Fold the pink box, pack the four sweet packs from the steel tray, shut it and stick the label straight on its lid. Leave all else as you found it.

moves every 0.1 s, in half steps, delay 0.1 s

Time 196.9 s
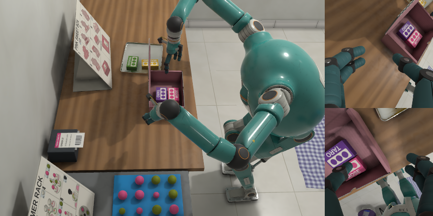C547 R526789599500600500553500585094t500444646i512555647m488555647e561726665 L505777504477576561574472562048t500533645i512468646m488468647e581767445

R494494568500536500500e532498543
R495492566500536500500
R493492566500534500500
R485494562502534500500
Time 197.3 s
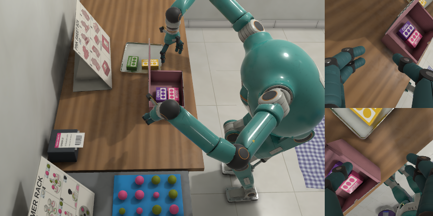C547 R525788614500600499574500567094t500444646i512555646m488555647e568726675 L505777504477576561574472562048t500533645i512469646m488468647e581767445

R478496559502536500500
R468498557500536500500
R461500551500536500500
R458502545500536500500
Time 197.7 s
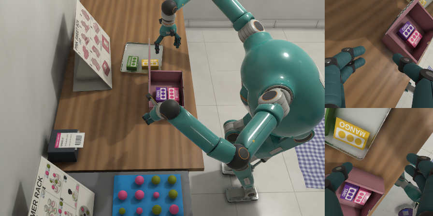C547 R518787627500600500590500545094t500444646i512555646m488555647e570728679 L505777505477576561574472562048t500533645i512469646m488468647e581767445

R456506534502534500500e493498493
R458512516502534500500
R461518492500536500500
R465528472500536502500
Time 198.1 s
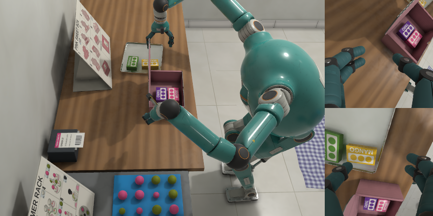C547 R509790630501600500598499519094t500444646i512555646m488555647e567729676 L505777504477576561574472562048t500533645i512469646m488468647e581767445

R468530465502532502500
R482518476500520500500
R494506491
hold
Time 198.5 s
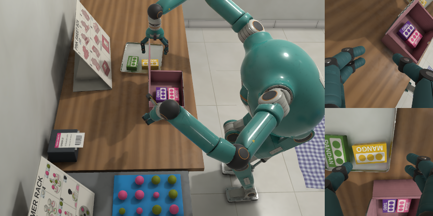C547 R504794625501600500600499503094t500444646i512555646m488555647e562730671 L505777504477576561574472562048t500533645i512468646m488468647e581767445

hold
R480540496500498500500
R465576491500494500500
R475572493
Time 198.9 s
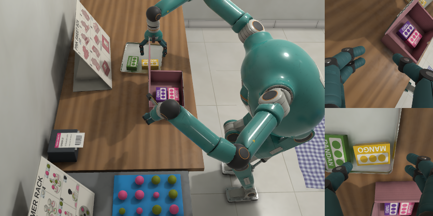C547 R500802624501600500600499505094t500444646i512555646m488555647e559734668 L505777504477576561574472562048t500533645i512469646m488468647e581767445

R492546498
R500534500e496506497
R500530500
R500518500
